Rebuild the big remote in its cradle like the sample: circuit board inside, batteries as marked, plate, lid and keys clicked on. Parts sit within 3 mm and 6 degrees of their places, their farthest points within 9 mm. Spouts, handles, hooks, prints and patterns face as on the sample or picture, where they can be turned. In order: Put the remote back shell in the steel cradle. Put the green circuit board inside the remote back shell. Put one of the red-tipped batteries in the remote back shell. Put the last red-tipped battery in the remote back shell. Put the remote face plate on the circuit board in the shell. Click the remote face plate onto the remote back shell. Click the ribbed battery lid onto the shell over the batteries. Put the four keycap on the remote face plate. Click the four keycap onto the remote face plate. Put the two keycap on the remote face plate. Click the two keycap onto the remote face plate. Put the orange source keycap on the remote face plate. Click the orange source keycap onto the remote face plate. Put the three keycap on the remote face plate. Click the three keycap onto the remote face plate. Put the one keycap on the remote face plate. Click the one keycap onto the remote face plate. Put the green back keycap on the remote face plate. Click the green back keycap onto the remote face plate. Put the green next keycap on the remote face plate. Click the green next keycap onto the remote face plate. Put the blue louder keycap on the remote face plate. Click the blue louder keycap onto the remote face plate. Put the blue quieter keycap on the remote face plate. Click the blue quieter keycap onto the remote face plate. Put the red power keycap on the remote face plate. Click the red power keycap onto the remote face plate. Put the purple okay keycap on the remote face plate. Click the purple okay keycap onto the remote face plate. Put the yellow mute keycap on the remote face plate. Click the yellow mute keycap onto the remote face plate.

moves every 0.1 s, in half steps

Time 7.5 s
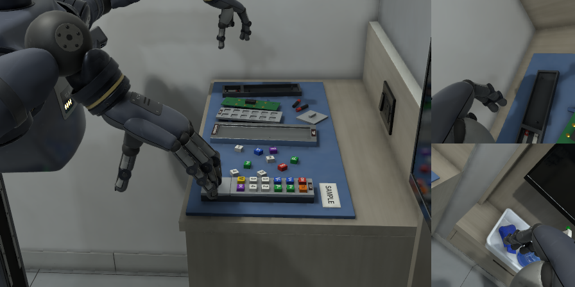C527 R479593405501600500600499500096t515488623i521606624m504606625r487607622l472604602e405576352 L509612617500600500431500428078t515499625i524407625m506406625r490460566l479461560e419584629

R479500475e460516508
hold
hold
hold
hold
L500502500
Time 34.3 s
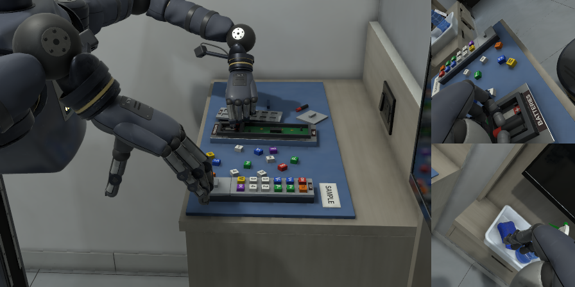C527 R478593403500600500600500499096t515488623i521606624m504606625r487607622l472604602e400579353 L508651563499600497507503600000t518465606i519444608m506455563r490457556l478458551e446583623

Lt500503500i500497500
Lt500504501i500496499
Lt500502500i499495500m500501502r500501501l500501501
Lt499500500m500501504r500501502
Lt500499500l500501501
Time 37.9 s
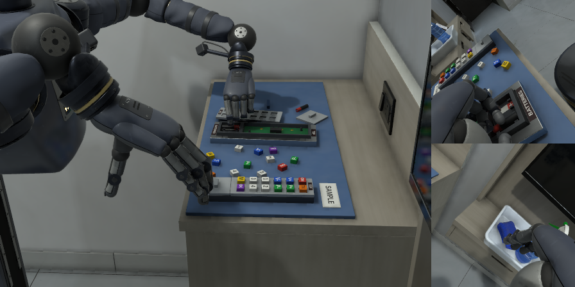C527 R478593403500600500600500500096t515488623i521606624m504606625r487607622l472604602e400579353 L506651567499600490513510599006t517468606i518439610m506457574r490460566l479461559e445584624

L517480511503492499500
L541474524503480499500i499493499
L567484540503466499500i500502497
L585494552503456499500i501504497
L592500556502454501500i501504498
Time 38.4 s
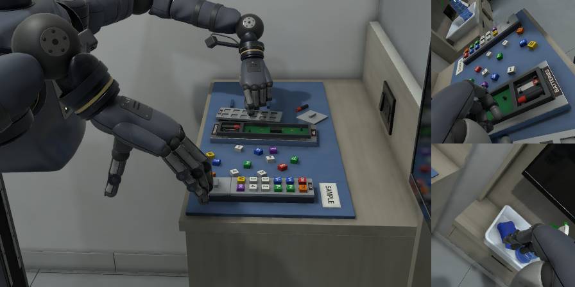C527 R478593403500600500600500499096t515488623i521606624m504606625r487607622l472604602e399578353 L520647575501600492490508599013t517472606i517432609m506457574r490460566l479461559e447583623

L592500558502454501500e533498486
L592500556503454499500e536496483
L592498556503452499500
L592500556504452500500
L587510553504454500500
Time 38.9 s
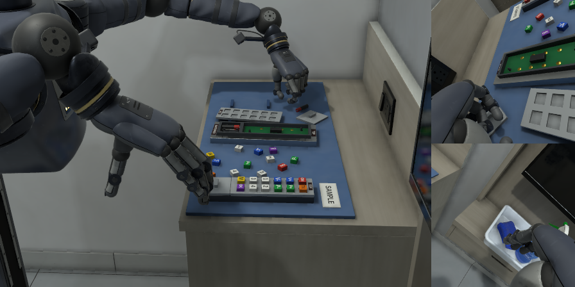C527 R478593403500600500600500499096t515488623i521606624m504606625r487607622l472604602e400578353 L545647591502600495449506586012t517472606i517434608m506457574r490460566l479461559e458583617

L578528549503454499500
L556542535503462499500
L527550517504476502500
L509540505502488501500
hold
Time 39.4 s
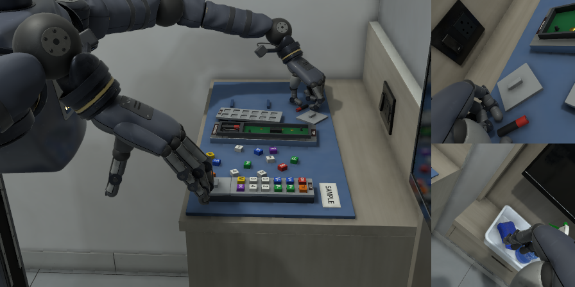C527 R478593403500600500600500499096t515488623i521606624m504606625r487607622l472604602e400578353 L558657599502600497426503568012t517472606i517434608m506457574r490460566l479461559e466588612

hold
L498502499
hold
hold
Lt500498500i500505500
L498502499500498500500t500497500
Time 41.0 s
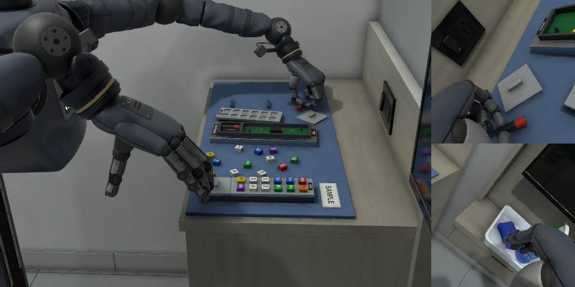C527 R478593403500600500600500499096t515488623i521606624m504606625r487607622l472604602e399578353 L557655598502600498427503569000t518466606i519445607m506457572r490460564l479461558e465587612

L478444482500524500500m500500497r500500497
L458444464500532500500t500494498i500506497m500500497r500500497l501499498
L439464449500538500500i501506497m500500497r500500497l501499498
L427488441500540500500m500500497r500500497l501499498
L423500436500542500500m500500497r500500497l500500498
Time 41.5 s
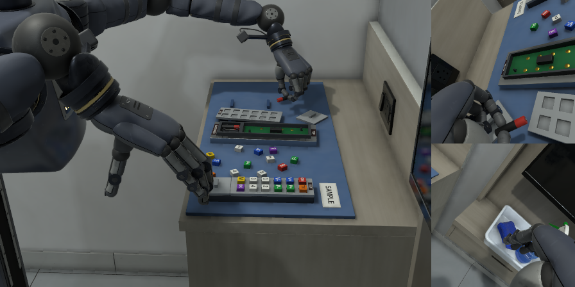C527 R478593403500600500600500499096t515488623i521606624m504606625r487607622l472604602e399578353 L543646586502600498453503588000t518465606i519445608m507456568r490460560l479460554e458582617

L424500434499540502500
L424500434499540502500m500500497r500499498l500500498e477490513
L422500434499540502500
L422500434499542502500
L423502436499540502500m500499498r499499499l500499499
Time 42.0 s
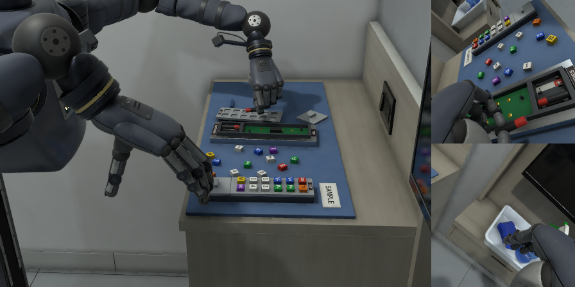C527 R478593403500600500600500499096t515488623i521606624m504606625r487607622l472604602e399578353 L522646569500600497490503599000t518465606i519445608m507456564r490459558l479460552e451581621

L425502437497538501500
L431504443498536499500
L450514458500526500500r500499499l500499499
L471522473499514502500
L488516489499506502500
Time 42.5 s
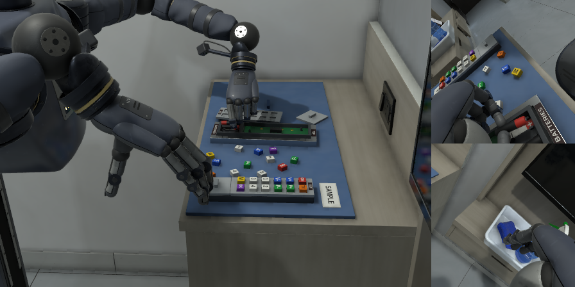C527 R478593403500600500600500499096t515488623i521606624m504606625r487607622l472604602e399578353 L508649557500600497514503599000t518465606i519445608m507455563r490458556l478458551e450582622

L496506498
hold
hold
L502504501500486500500
L502508501500476500500
L500510500500482500500
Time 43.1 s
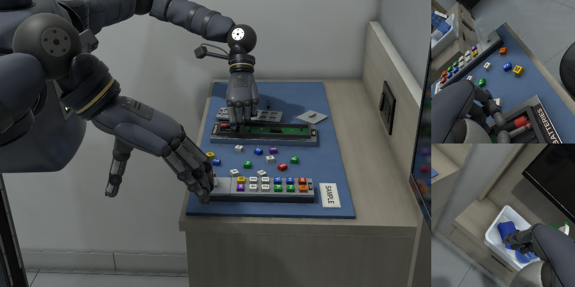C527 R478593403500600500600500499096t515488623i521606624m504606625r487607622l472604602e399578353 L508650557500600497505503600000t518465606i519445608m507455563r490458556l478458551e448582622

L498510499
L500506500
hold
hold
hold
Lt501497499i501503499
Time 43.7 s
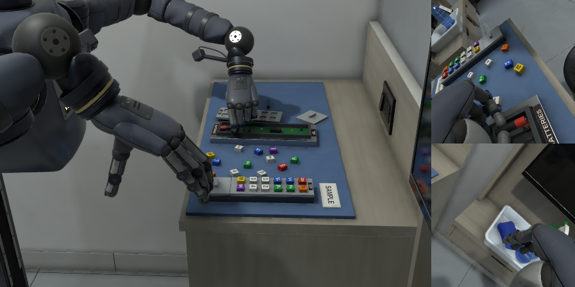C527 R478593403500600500600500499096t515488623i521606624m504606625r487607622l472604602e399578353 L508651557500600496502504600000t518465606i519445608m507455563r490458556l478458551e447583623

L500498500t500501500i500501500
Lt500502500i500499500
L500496500t500503500i500497499
L500490500t500504501i500496499
L500484500t500501500i499495500m500501503r500501502l500501501
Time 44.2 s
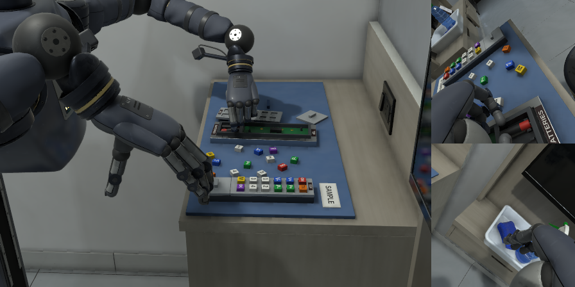C527 R478593403500600500600500499096t515488623i521606624m504606625r487607622l472604602e399578353 L508650557500600497502503600006t518469607i519441607m507455563r490458556l478458551e447582623

Lt500499500m500501506r500503503l501503503
Lm500500506r500501506l500501504
Lm500500506r500500504l500501503
Lm500500506r500501503l501501505
L496500498502502501500r500500502e505492498
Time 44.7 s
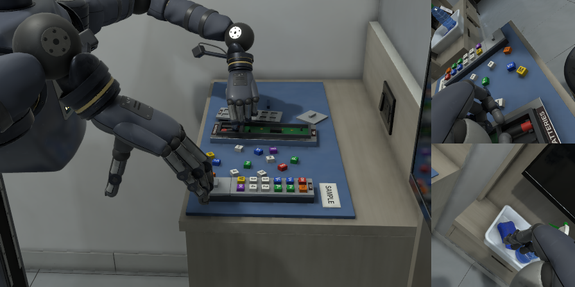C527 R478593403500600500600500499096t515488623i521606624m504606625r487607622l472604602e399578353 L508649557500600497502503600005t518468606i518439608m507457573r490461562l479461557e447582623

L486500488507514499500r500500502l501500504
L477500479513524498500r500500502l500500502
L483502484510516498500r500500502
L494504494504506500500
L499508502r500499501
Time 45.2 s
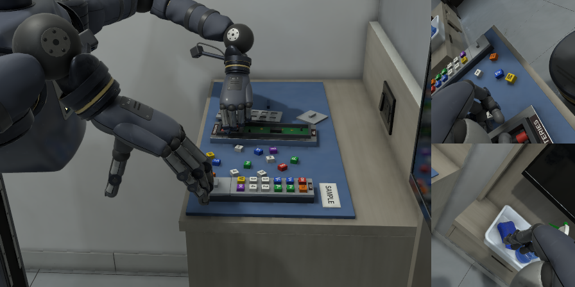C527 R478593403500600500600500499096t515488623i521606624m504606625r487607622l472604602e399578353 L504650554501600504514496599005t518468606i518439608m507456574r490460565l479461560e450581622

L499510502
L500516500
L500524500500498500500
L499528502
L499530502499498502500
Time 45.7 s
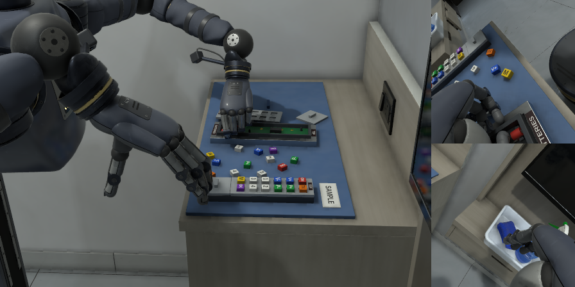C527 R477593403500600500600500499096t515488623i521606624m504606625r487607622l472604602e399578353 L505653555501600504513496599003t517466603i518439608m507456574r490460566l479461560e450582621

L499532502499498502500
L497536501t500503505
Lt500504506
L498530499t500505508
L497514496500502504500t500506509i499499501
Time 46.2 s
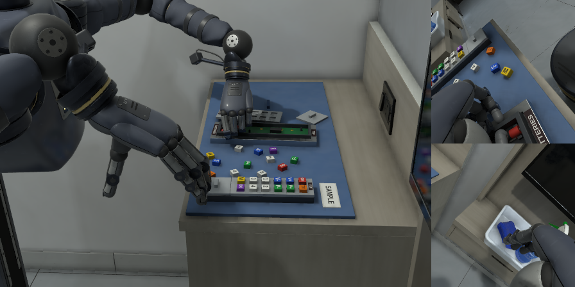C527 R477593403500600500600500500096t515488623i521606624m504606625r487607622l472604602e399578353 L505653555502600504512496599002t517465601i518439607m507456574r490460566l479461560e450582621

L497496496501504503500
L499494497t501507508
Lt500506507
hold
L498506504
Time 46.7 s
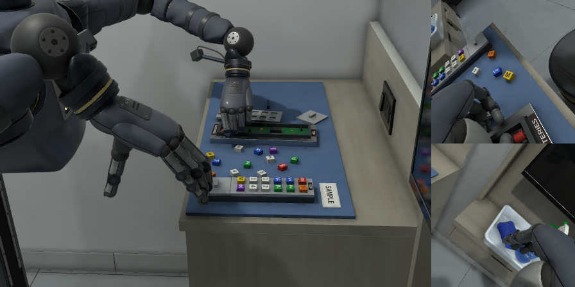C527 R478593403500600500600500499096t515488623i521606624m504606625r487607622l472604602e399578353 L505651554501600504514496599006t518468609i518438608m507456574r490460566l479461560e451582621

L498506504t500505503
L500496504497500501500t500505502i500501500
L500482504495500502500t500504501
L499474502495500502500
L500472500495500502500t500497497
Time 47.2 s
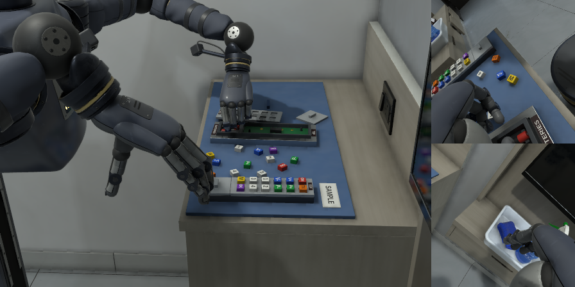C527 R478593403500600500600500499096t515488623i521606624m504606625r487607622l472604602e399578353 L504647554500600501514499599010t517472610i518439608m507456574r490460566l479461560e449581622

L500482500t500496496
L500494500
hold
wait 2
Lt500503504i499495506m499500505
Lt500514514i500482515m499497521
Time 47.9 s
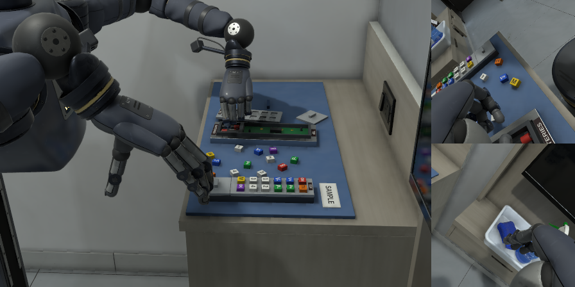C527 R478593403500600500600500499096t515488623i521606624m504606625r487607622l472604602e399578353 L504646554500600500514500599009t518470609i517435613m506457577r490460566l479461560e449581622

Lt501531517i502468516m498475542
Lt499535512i506464508m499451544
Lt499527503i505478502m500443527
Lt497514498i504492499m502465507
Lt498507498i502497499m502482499
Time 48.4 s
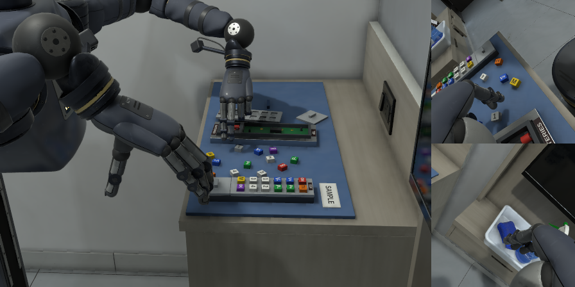C527 R478593403500600500600500499096t515488623i521606624m504606625r487607622l472604602e399578353 L504646554500600500514500599096t516510624i523399626m506399625r490460566l479461560e449581622

hold
Lm500496500
hold
hold
L504490509t500489501i500504500m500507500
L509480521500502500500t500484501i500511500m500513500
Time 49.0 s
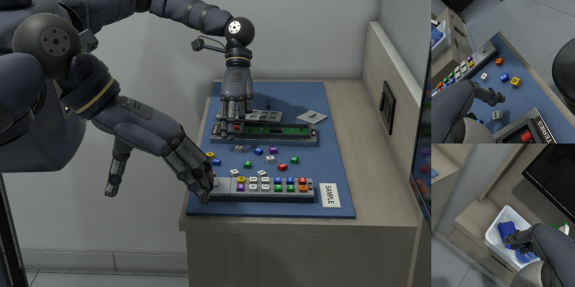C527 R478593403500600500600500499096t515488623i521606624m504606625r487607622l472604602e399578353 L505644556500600500514500599092t515506624i523401626m506398625r490460566l479461560e449581622

L518484539500504500500t500490501m500513500e496490503
L526492557500506500500t500494500m500506500e503492499
L531498569500506500500i500501499m500504500e503496499
L534500572500506500500t500494500i500499500
L535502575500506500500t500491500i500503500m500505500r500500498l500499498
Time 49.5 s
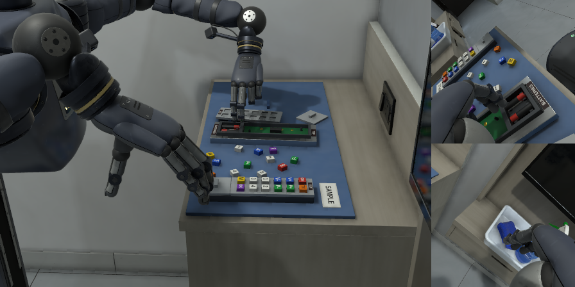C527 R478593403500600500600500499096t515488623i521606624m504606625r487607622l472604602e399578353 L513643572500600499519501598071t515495624i523408625m506409625r490460566l479461560e449580622

L534506572500508500500t500501500i500501500m500501500r500500501l501500500
L529520561503508499500r500500501l500500501
L521534545503506499500t500505500l500500501
L512538524
L504532509
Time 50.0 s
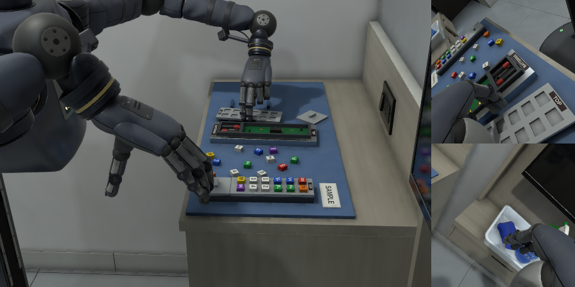C527 R478593403500600500600500499096t515488623i521606624m504606625r487607622l472604602e399578353 L519650585500600500524500597072t515497624i523410625m506410625r490460566l479461560e453582620

L500518500
hold
hold
L500500500
Lt500495500i500504500m500504500
L497500496t500494500i500505500m500505500
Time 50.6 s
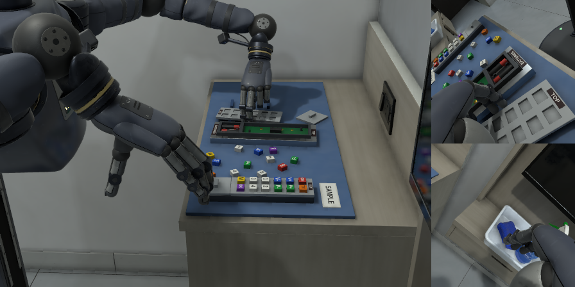C527 R478593403500600500600500499096t515488623i521606624m504606625r487607622l472604602e399578353 L519651585500600500524500597071t515496624i523411625m506410625r490460566l479461560e454583620

L497500494500502500500i500505500m500505500
L498500495t500495500i500505500m500505500
Lt500495500i500505500m500505500
Lt500501500i500505500m500505500
Lt500495500i500502500m500501500
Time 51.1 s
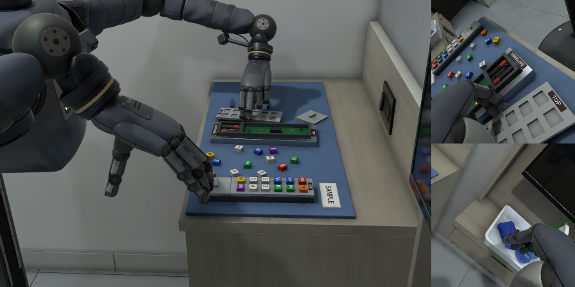C527 R478593403500600500600500499096t515488623i521606624m504606625r487607622l472604602e399578353 L518651584500600500525500597059t515492624i523417625m506417625r490460566l479461560e454583620

Lt501486499i500504500m500504499r500500497l500500498
Lt501477498i500507500m500507499l501500497
Li499509499m500509498r500500497
L500496500t501479497i499512499m500511498r500500497l501499497
L501478498500496500500r500500497
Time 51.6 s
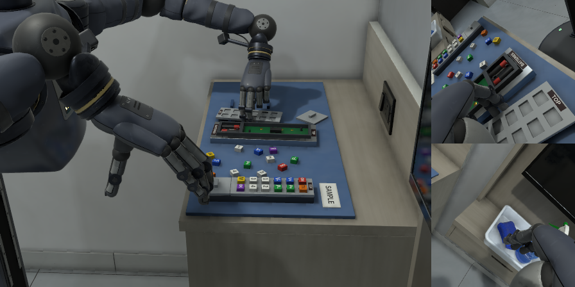C527 R478593403500600500600500499096t515488623i521606624m504606625r487607622l472604602e399578353 L518651584500600500525500597057t515489624i523417625m506417625r490460562l479460556e454583620

L502460496500490500500t501479497r500500497l500500498e487482507
L502462492500466500500r500500497l500500498e469480515
L504474488500438500500e452488522
L508482486500426500500r500499497l500499498e445494523
L509486482498424499500e448490520
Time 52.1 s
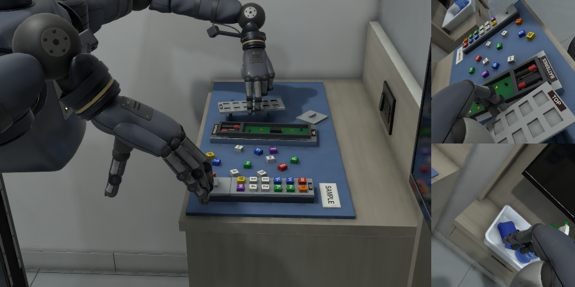C527 R478593403500600500600500499096t515488623i521606624m504606625r487607622l472604602e399578353 L519643581500600501485499599057t515489624i524417625m506417625r490459558l479460553e445580624

L511490479498424499500
L511494479500424500500r499499499l500499499
L509496480500428500500
L509498480498430499500
L510500481498432499500r500499499l500500499
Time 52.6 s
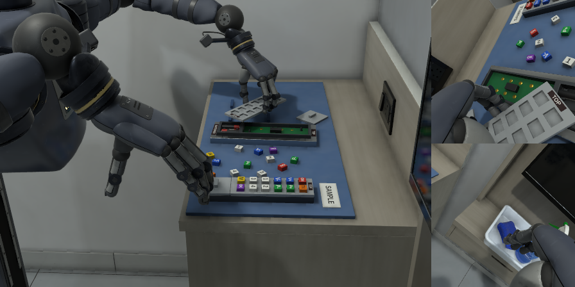C527 R478593403500600500600500499096t515488623i521606624m504606625r487607622l472604602e399578353 L522642576500600500426500567057t515489624i524417625m506417625r490458556l478458551e436578627

L510500481500434500500
L510500481500436500500
L510500481500432500500
L512498482500428500500
L513498480500426500500e553498485
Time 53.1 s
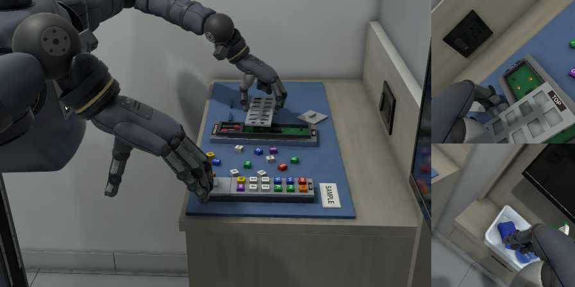C527 R478593403500600500600500499096t515488623i521606624m504606625r487607622l472604602e399578353 L525642571499600500401499511057t515489624i524417625m506417625r490457556l478458551e441579625

L514498478498424499500e568496475
L514498478500422500500
L512500477500422500500
L511500479500422500500
L511500479502422501500e587504442
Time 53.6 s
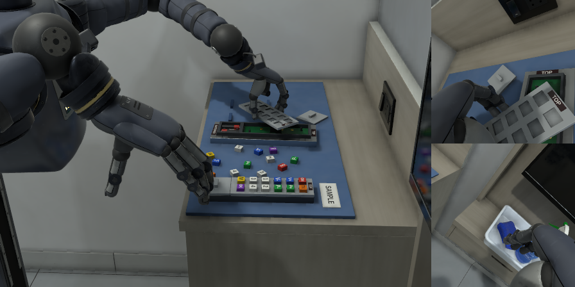C527 R478593403500600500600500499096t515488623i521606624m504606625r487607622l472604602e399578353 L528642565500600499418500442057t515489624i524417625m506417625r490457556l478458551e461580616

L512502477502422501500e583504438
L512502477500424500500e571512438
L510504478499426502500e562512438
L509506480499432502500e559492436
L509514482500452500500e542486452
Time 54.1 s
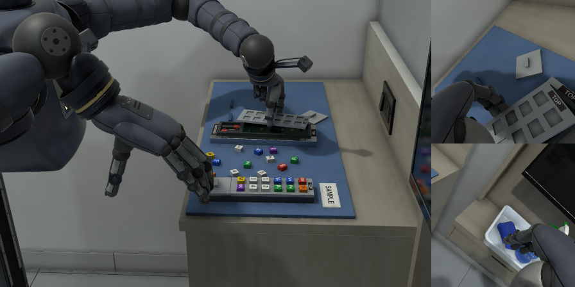C527 R478593403500600500600500499096t515488623i521606624m504606625r487607622l472604602e399578353 L531643559500600500474500403057t515489624i524417625m506417625r490457556l478458551e480580599

L509518487500474500500e527486467
L504512493500488500500
hold
hold
hold
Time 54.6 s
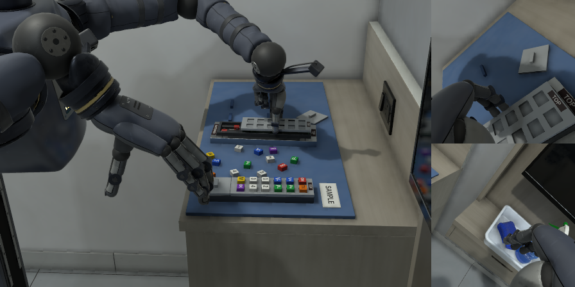C527 R478593403500600500600500499096t515488623i521606624m504606625r487607622l472604602e399578353 L532645557500600500487500401057t515489624i524417625m506417625r490457556l478458551e483579595

L499502502
L501506503
L501508503
L499508502
hold
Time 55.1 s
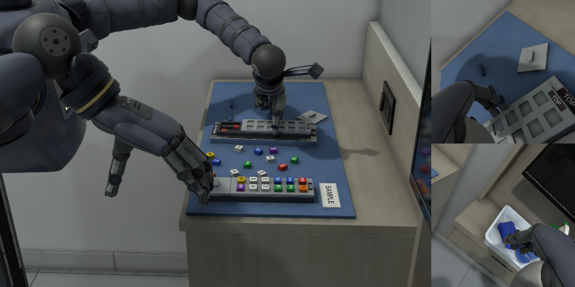C527 R478593403500600500600500499096t515488623i521606624m504606625r487607622l472604602e399578353 L532647557500600500486500401057t515489624i524417625m506417625r490457556l478458551e483580595

L500502500
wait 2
Lt502484498i499508499m500508499
L500500500t501495500i500503500m500503500
Lt500501500i500499500m500499500
L500498500t500502500i500498500m500498500
L500494500t500503500i500497500m500497500
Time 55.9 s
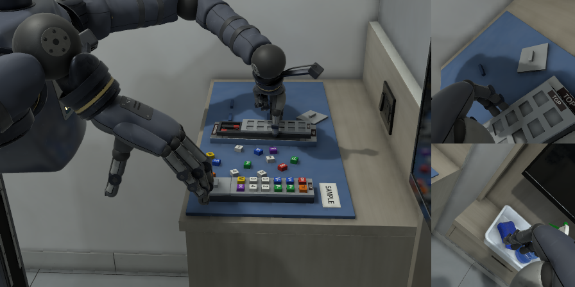C527 R478593403500600500600500499096t515488623i521606624m504606625r487607622l472604602e399578353 L532647557500600500486500401061t515492624i524415625m506415625r490457556l478458551e483580595

L500490500t500504500i500496500m500496500
L500486500r500500503l500501504
L500484500r500501503l500501503
L500488500i500499500m500499500r500502507l501502506
Lr500501504l501501503
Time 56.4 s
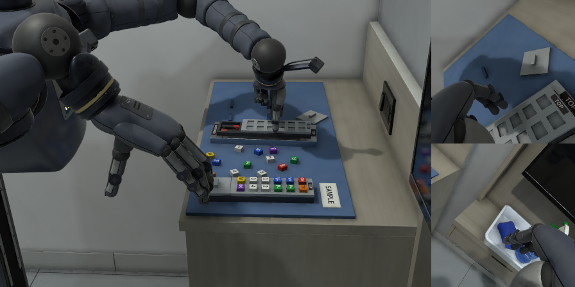C527 R478593403500600500600500499096t515488623i521606624m504606625r487607622l472604602e399578353 L533644557500600500486500401068t515495624i524412625m506412625r490459561l478460556e483578595

Ll500500503
Lr500500502l500500502
Lt500496500i500504500m500504500r500501504l501501503
Lt500488500i500512500m500512500
L501500498t500488500i500512500m500512500
Lt500498500i500501500m500501500
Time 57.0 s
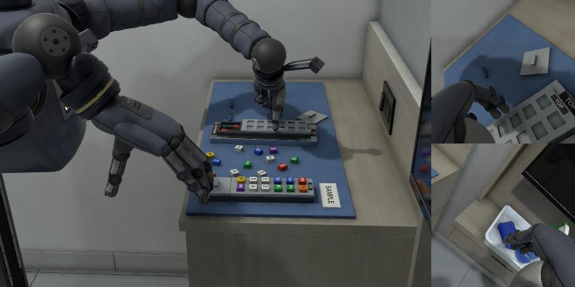C527 R478593403500600500600500499096t515488623i521606624m504606625r487607622l472604602e399578353 L533644557500600500486500401049t515486624i524422626m506421625r490460566l479461560e483578595

L501500498t500492499i500503499m500503499r500500498l500499499
Lt500497500i500503500m500503500r500499500l500499500
Lt500501500i500501500m500501500r500500501
Lt500494500i500504500m500504500r499500500l500500499
Lt499500500i500501500m500500501r500500501l500501500
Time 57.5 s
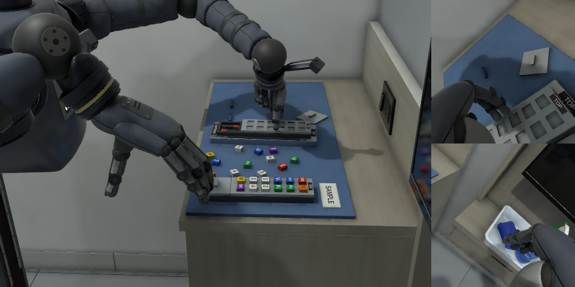C527 R478593403500600500600500499096t515488623i521606624m504606625r487607622l472604602e399578353 L533644557500600500486500401044t515482624i524424625m506424625r490460566l479460559e483578595

L500502500t500493499i500504499m500503499r500500499l500500499
L500504500t500502500i500499500m500499500r500500501l500500501
L500512500
L500520500500498500500m500499501
L500526500
